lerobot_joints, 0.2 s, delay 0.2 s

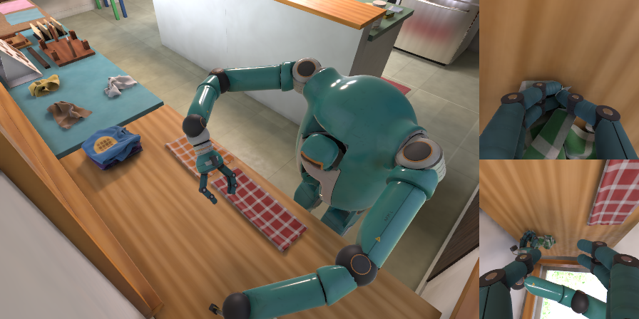R joints 72 55 -56 97 -71 65 37, 468 -50 1006, -3 66 -75, -98 -18 -12, 49, tips 0 -34 145, 12 33 147, -12 33 146. L joints 69 35 -58 44 -107 79 -129, 594 272 794, 1 0 -100, -85 -52 0, 0, tips 0 5 141, 12 -5 143, -12 -6 143. Torso joints 488. Base. Camera 677 438 1761, -33 -58 -74, -87 49 0
{"right_j1.pos": 72.0, "right_j2.pos": 54.6, "right_j3.pos": -55.6, "right_j4.pos": 96.6, "right_j5.pos": -70.5, "right_j6.pos": 64.7, "right_j7.pos": 37.0, "right_grip.pos": 39, "right_thumb_x.pos": 0.0, "right_thumb_y.pos": -33.6, "right_thumb_z.pos": 145.4, "right_index_x.pos": 11.5, "right_index_y.pos": 32.7, "right_index_z.pos": 146.5, "right_middle_x.pos": -11.5, "right_middle_y.pos": 33.0, "right_middle_z.pos": 146.5, "left_j1.pos": 68.8, "left_j2.pos": 35.4, "left_j3.pos": -57.9, "left_j4.pos": 43.5, "left_j5.pos": -107.5, "left_j6.pos": 79.5, "left_j7.pos": -129.4, "left_grip.pos": 0, "left_thumb_x.pos": 0.0, "left_thumb_y.pos": 4.9, "left_thumb_z.pos": 140.6, "left_index_x.pos": 11.5, "left_index_y.pos": -5.4, "left_index_z.pos": 143.3, "left_middle_x.pos": -11.5, "left_middle_y.pos": -6.1, "left_middle_z.pos": 143.2, "t1.pos": 488.4, "forward.pos": 0.0, "left.pos": 0.0, "turn_left.pos": 0.0}

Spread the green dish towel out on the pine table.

{"right_j1.pos": 72.2, "right_j2.pos": 54.7, "right_j3.pos": -55.5, "right_j4.pos": 96.6, "right_j5.pos": -70.6, "right_j6.pos": 64.8, "right_j7.pos": 37.1, "right_grip.pos": 39, "right_thumb_x.pos": 0.0, "right_thumb_y.pos": -34.0, "right_thumb_z.pos": 145.4, "right_index_x.pos": 11.5, "right_index_y.pos": 32.2, "right_index_z.pos": 146.4, "right_middle_x.pos": -11.5, "right_middle_y.pos": 32.9, "right_middle_z.pos": 146.7, "left_j1.pos": 69.1, "left_j2.pos": 34.8, "left_j3.pos": -57.9, "left_j4.pos": 41.7, "left_j5.pos": -107.4, "left_j6.pos": 79.0, "left_j7.pos": -130.5, "left_grip.pos": 0, "left_thumb_x.pos": 0.0, "left_thumb_y.pos": -14.4, "left_thumb_z.pos": 129.7, "left_index_x.pos": 11.5, "left_index_y.pos": 9.3, "left_index_z.pos": 136.3, "left_middle_x.pos": -11.5, "left_middle_y.pos": 10.1, "left_middle_z.pos": 135.4, "t1.pos": 487.9, "forward.pos": 0.0, "left.pos": 0.2, "turn_left.pos": 0.0}
